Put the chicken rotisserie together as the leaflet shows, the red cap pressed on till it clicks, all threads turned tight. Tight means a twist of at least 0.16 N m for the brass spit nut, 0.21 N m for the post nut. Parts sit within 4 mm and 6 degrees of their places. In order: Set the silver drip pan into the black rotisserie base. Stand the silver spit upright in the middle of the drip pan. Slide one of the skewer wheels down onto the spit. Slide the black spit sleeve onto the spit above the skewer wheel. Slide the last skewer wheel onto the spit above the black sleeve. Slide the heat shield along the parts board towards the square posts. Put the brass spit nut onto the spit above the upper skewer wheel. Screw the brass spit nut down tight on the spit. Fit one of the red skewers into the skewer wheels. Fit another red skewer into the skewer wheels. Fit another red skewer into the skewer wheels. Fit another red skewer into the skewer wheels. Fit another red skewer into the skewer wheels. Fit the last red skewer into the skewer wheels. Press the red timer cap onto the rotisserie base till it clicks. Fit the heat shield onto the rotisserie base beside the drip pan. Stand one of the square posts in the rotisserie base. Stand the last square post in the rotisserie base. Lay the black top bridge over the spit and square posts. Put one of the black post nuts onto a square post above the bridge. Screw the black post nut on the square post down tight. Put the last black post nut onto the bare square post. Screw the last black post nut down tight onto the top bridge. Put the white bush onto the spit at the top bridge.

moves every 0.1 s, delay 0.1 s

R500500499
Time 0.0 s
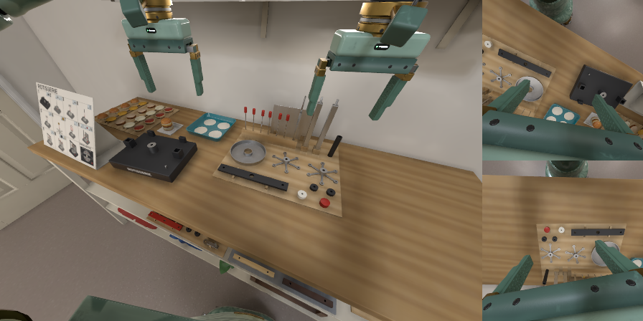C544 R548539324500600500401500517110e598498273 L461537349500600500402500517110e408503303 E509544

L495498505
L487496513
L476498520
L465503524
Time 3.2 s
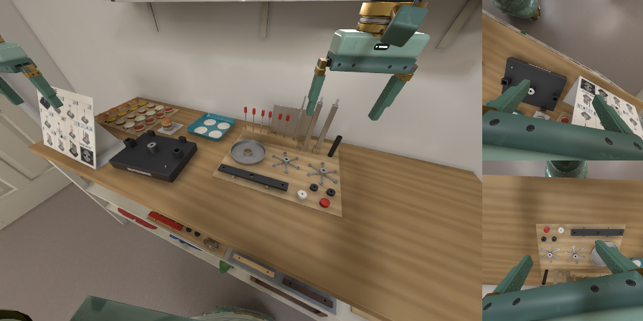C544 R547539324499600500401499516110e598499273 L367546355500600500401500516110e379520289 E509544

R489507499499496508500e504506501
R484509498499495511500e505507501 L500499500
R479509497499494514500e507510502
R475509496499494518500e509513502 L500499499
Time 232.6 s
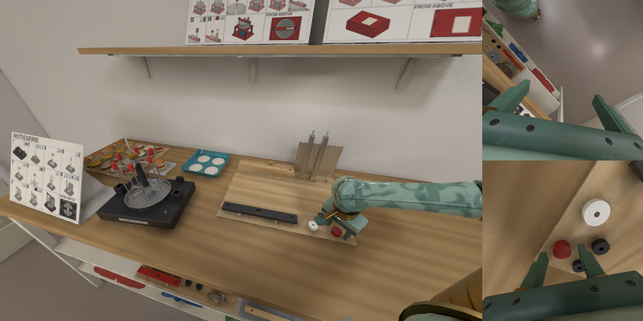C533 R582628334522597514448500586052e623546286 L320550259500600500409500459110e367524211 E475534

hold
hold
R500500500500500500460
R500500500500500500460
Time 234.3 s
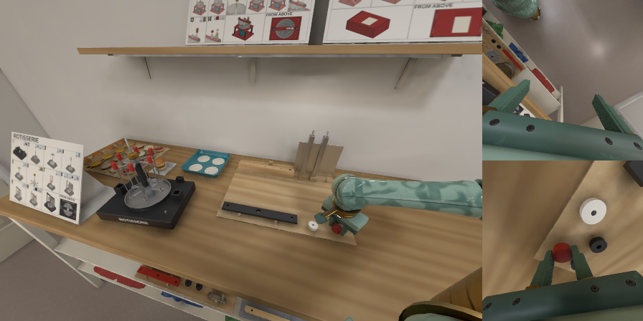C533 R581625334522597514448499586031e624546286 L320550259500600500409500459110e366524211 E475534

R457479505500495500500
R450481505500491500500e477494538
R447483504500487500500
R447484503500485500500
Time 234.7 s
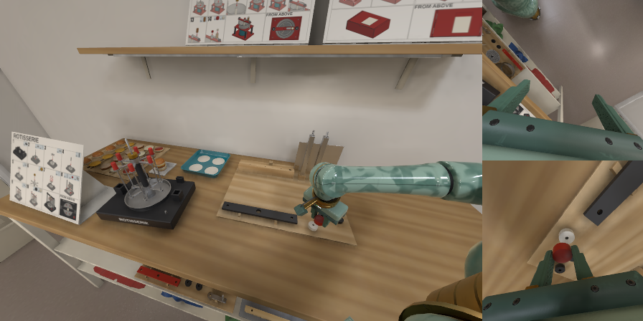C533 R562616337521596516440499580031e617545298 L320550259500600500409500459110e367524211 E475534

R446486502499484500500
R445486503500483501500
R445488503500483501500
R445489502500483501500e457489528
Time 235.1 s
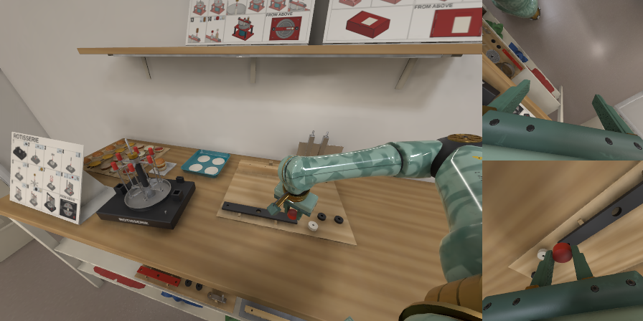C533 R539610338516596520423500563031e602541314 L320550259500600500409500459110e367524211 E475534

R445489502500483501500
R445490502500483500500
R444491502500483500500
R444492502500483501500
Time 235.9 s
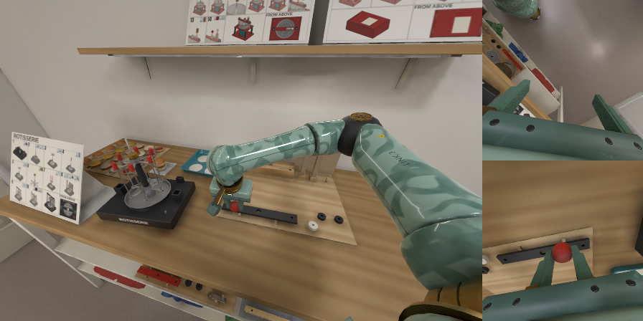C533 R490603340505597525402501519031e561536331 L320550259500600500409500459110e367524211 E475534

R444496504501483501500
R444498504500483501500
R445500504500483501500
R444501505501483501500
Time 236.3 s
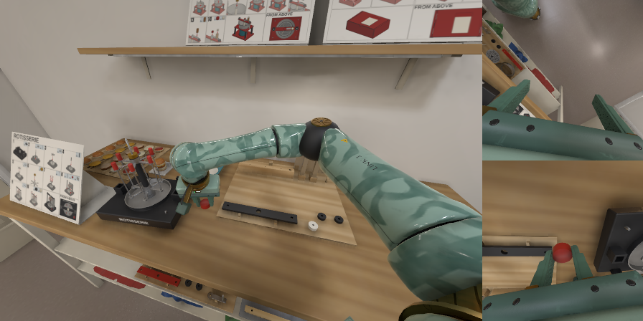C533 R466602342499597525400500493031e541539331 L320550259500600500409500459110e367524211 E475534

R445503507501483501500
R446506507501484501500
R450508507501487501500
R457509508501491501500
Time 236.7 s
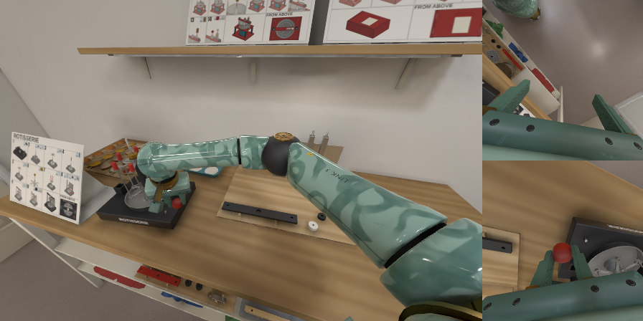C533 R442604344492597524405500470031e521545325 L320550259500600500409500459110e367524211 E475534

R469509507501495501500
R480507506
R491503504
hold
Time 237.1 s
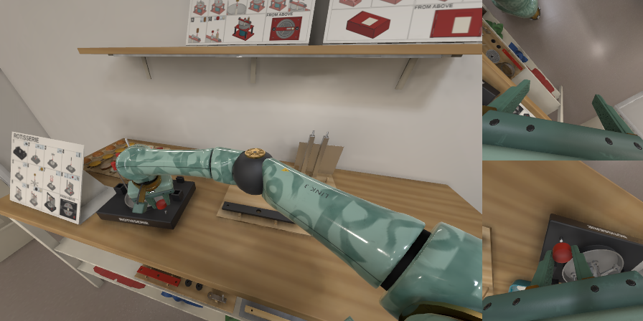C533 R429607346490597524407500464031e506549316 L320550259500600500409500459110e367524211 E475534

R502500502
hold
R501502501
R501509502
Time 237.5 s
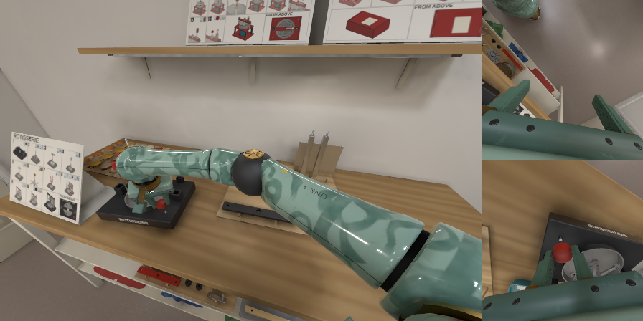C533 R429608347490597524407500464031e505549315 L320550259500600500409500459110e367524211 E475534

R501517504
R501520505
R501519504
R501515502
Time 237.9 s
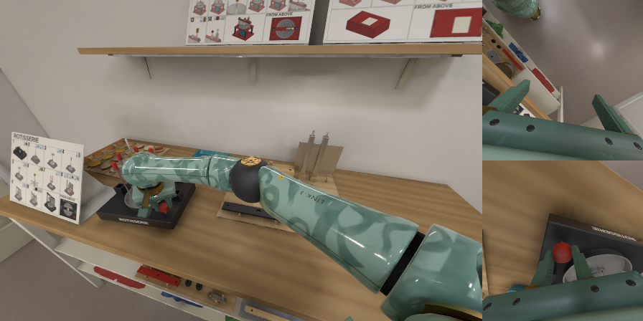C533 R429615348490597524407500464031e504553314 L320550259500600500409500459110e367524211 E475534

R500509500
R500505499
hold
hold
R501501499
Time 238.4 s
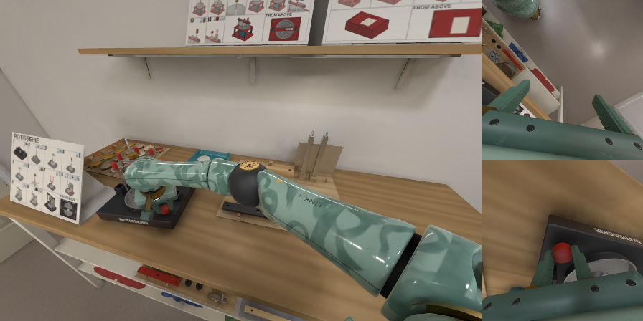C533 R429617349490596525407500464031e503555314 L320550260500600500409500459110e366524212 E475534

R501497499
hold
R500497500
hold
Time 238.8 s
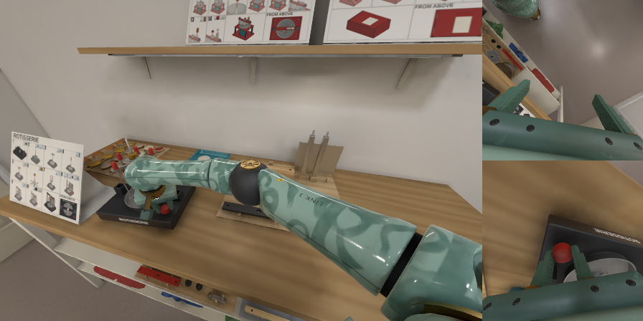C533 R430617348490597524407500464031e504555314 L320550259500600500409500459110e367524211 E475534

hold
R500501500501500500500
R500502501
R500504500
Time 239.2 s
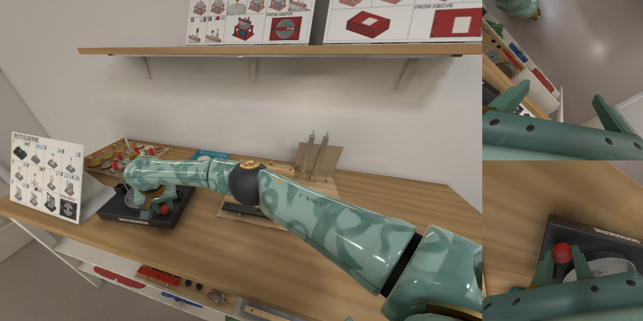C533 R429617349490596525407500464031e504555314 L320550259500600500409500459110e367524211 E475534

R501506500
hold
R501506500500500500500
hold
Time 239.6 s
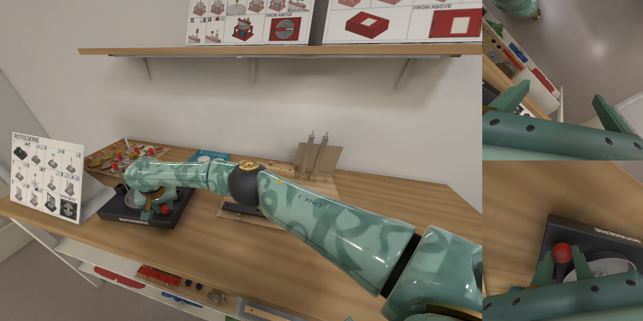C533 R429617349490596526407500464031e503555314 L320550260500600500409500459110e366524212 E475534

hold
R501502500
R501498500
hold
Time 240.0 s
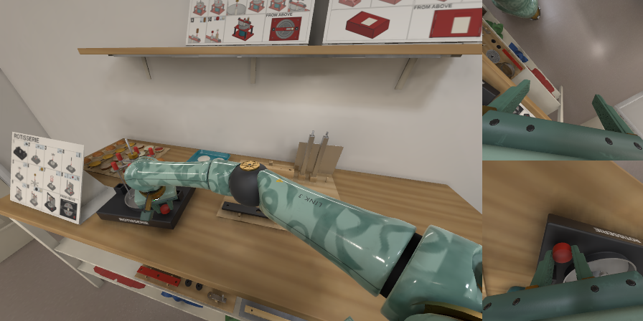C533 R429617349490596526407500464031e504555314 L320550259500600500409500459110e367524211 E475534

hold
hold
R500499499
hold
R501500499
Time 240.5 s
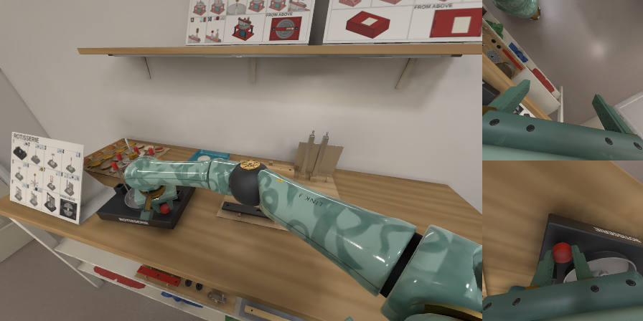C533 R429617349490596525407500464031e504555314 L320550259500600500409500459110e367524211 E475534

R501501499
R501504500
R501506500
R501506500
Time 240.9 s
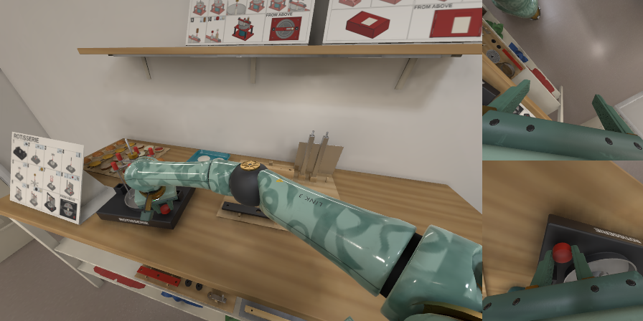C533 R429617349490596526407500464031e504555314 L320550260500600500409500459110e367524211 E475534

R501506500500500500500
hold
hold
R501502500
R501498500
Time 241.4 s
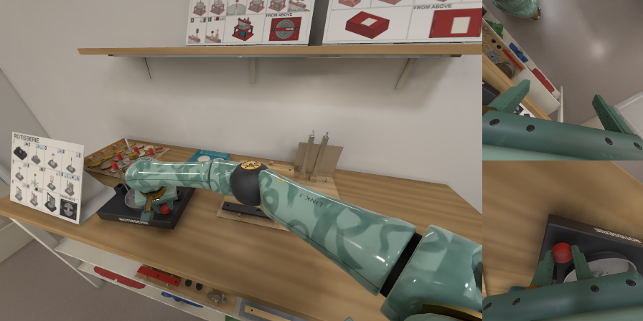C533 R429617349489596526407499464031e504555314 L320550260500600500409500459110e366524212 E475534

hold
hold
R500499499
R500499499
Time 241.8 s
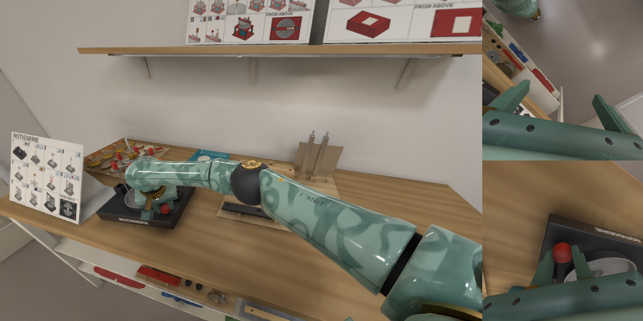C533 R430617349490596526407500464031e505555314 L320550259500600500409500459110e367524211 E475534

hold
R500500501
R500501501501500500500
R499504500
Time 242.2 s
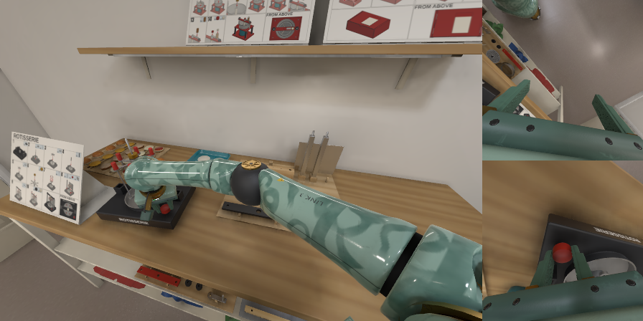C533 R429617349490596526407500464031e504555314 L320550259500600500409500459110e367524211 E475534

R500506500
R500506500
hold
hold
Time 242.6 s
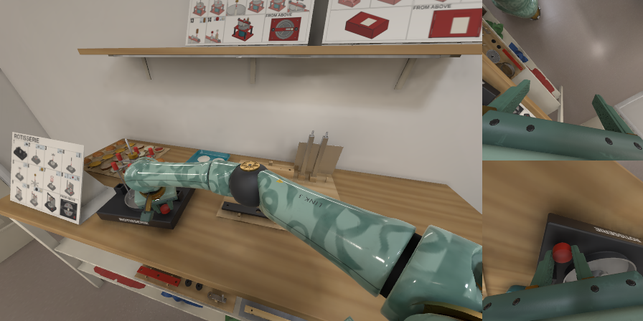C533 R429617349489596527407500464031e504555314 L320550260500600500409500459110e366524212 E475534

R500502500
R500499500
R500498500
hold
hold
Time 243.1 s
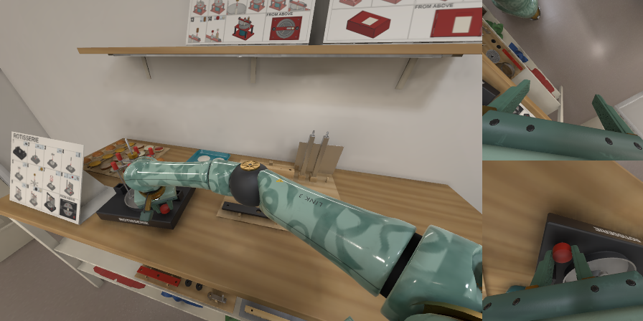C533 R429617349490596526407500464031e504555314 L320550259500600500409500459110e367524211 E475534

R501499500
hold
hold
R500500499
R500501498
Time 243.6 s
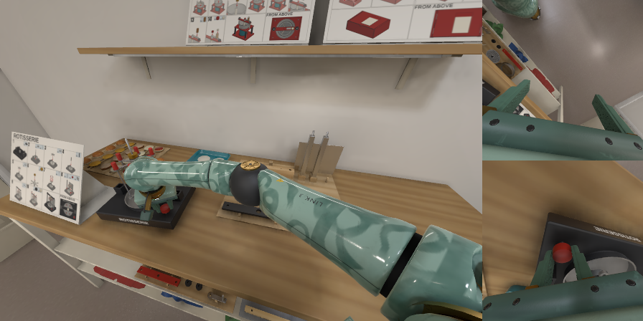C533 R429617349490596526407500464031e504555314 L320550259500600500409500459110e367524211 E475534

R501504498
R501506499
R501506500
hold
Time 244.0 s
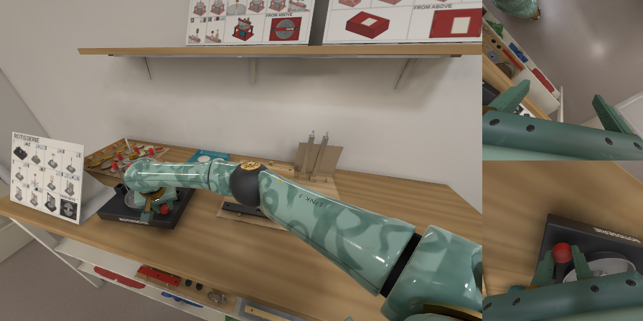C533 R429617349489596527407500464031e504555314 L320550260500600500409500459110e366524212 E475534

hold
R501502500
R501499500
R501498500
hold
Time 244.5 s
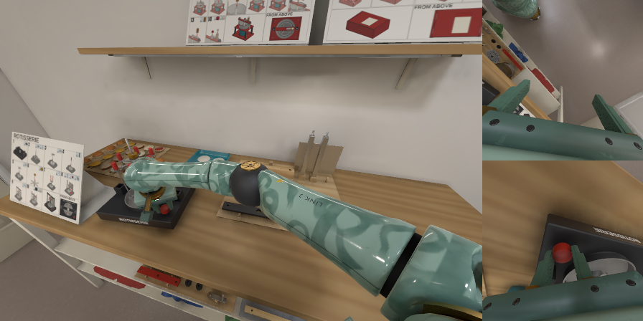C533 R429617349490596527407500464031e504555314 L320550259500600500409500459110e367524211 E475534

hold
hold
R501500500
R501501500
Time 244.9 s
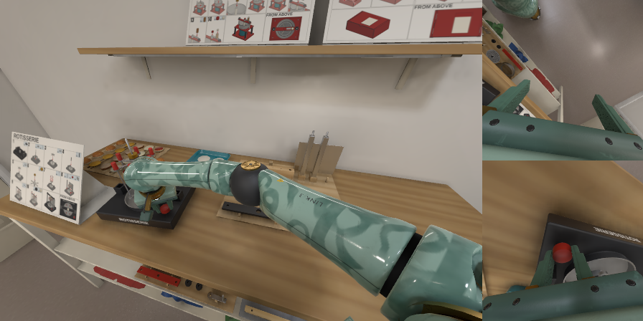C533 R429617349490596527407500464031e504555314 L320550259500600500409500459110e367524211 E475534

R501504500
R501506500
R501506500
R501506500500500500500
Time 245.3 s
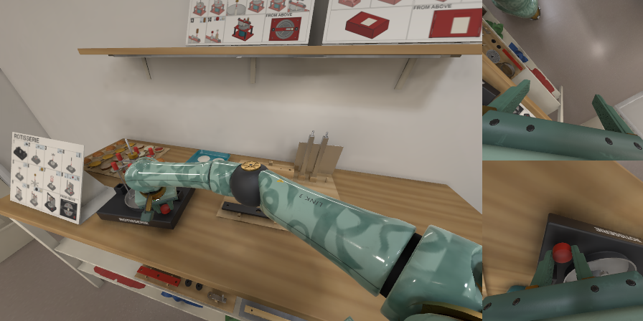C533 R429617349489596527407500464031e504556314 L320550260500600500409500459110e366524212 E475534

hold
hold
R501502500
R501499500
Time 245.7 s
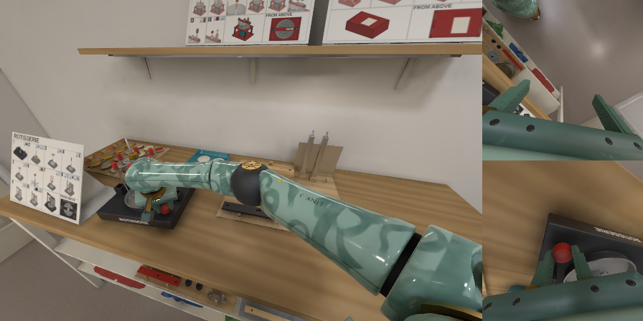C533 R429617349489596527407500464031e504556314 L320550260500600500409500459110e366524212 E475534

R501498500
hold
hold
hold
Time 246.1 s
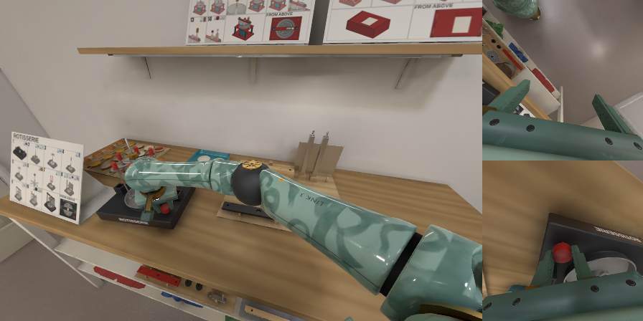C533 R430617349489596527407500464031e505555314 L320550259500600500409500459110e367524211 E475534

R500500499
R500501498
R500504498
R501506499
R501506499
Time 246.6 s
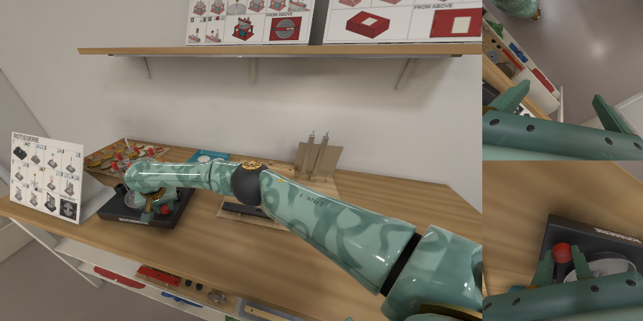C533 R429617349489596527407500464031e505556314 L320550260500600500409500459110e366524211 E475534

hold
hold
R501502499
R501499499
R501498500
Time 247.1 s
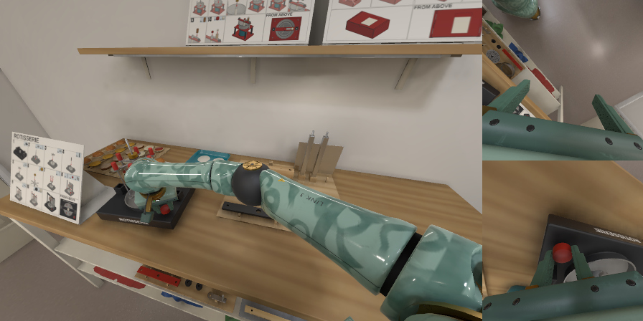C533 R429617349489596527407500464031e505556315 L320550259500600500409500459110e367524211 E475534

hold
hold
hold
R500500499
R499501499
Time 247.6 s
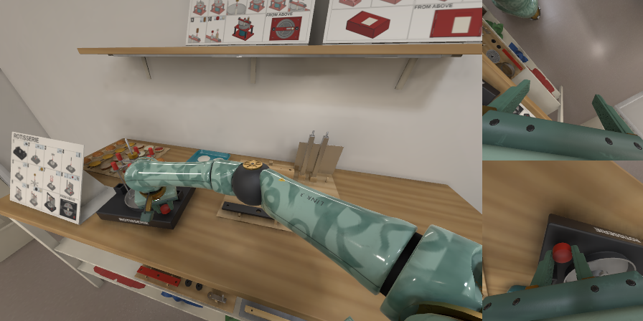C533 R430617349489596527407500464031e505555315 L320550259500600500409500459110e367524211 E475534

R500504499
R500506499
R501505500
hold
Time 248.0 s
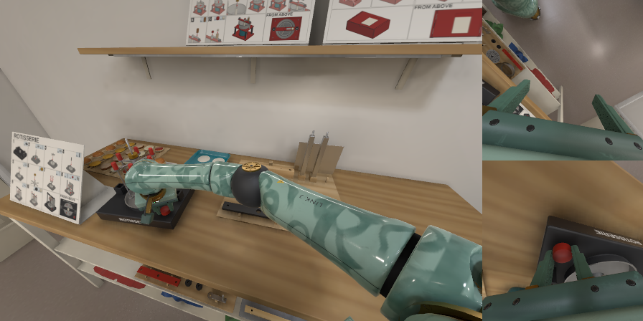C533 R429619348489596527407500464031e505556314 L320550259500600500409500459110e367524211 E475534

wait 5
R502500501
hold
hold
hold
R502504501
R501508501
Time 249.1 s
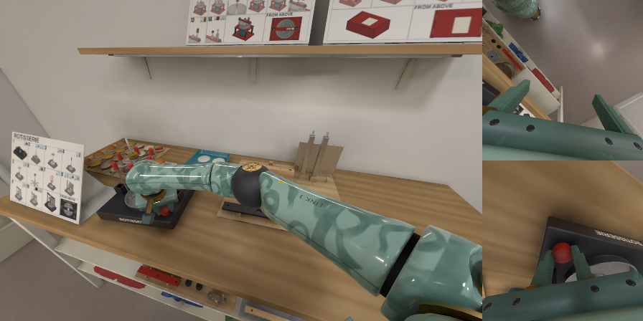C533 R429619348489596527407499464031e505557314 L320550259500600500409500459110e367524211 E475534

R501511502
R501512502
R502513502
hold
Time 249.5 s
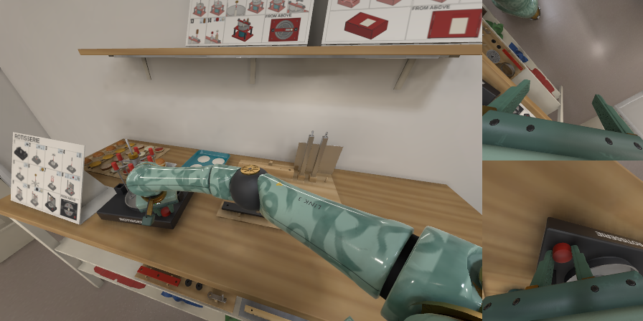C533 R429620349489595527407499464031e504558314 L320550260500600500409500459110e366524212 E475534

hold
hold
R502508502
R502505502
R502501502
